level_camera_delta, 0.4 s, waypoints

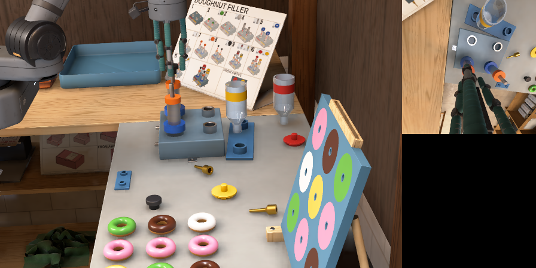R -104 569 1713, 0 100 0, 84 -1 -55, 47. Camera 764, -2 41 91, 100 4 0

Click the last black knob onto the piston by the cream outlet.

R500481500500500500500
